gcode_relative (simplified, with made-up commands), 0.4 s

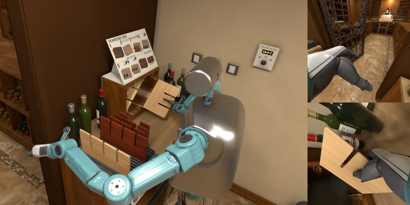R 391 -539 144, 96 -26 12, -10 -70 -71, 4, tips 15 37 124, 21 56 125, 4 56 125. L 669 360 254, 41 -52 -75, -80 -60 -3, 96, tips 16 9 124, 21 -100 126, 4 -103 126. Base. Camera -20 944 1053, 27 -81 -52, -92 -37 10

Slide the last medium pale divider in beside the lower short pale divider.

T1 G91 G1 X9.6 Y-1.8 Z-0.2 A0.0 B0.0 C0.0 S0.0
T2 G91 G1 X0.0 Y0.0 Z0.0 A0.0 B0.0 C0.0 S96.0
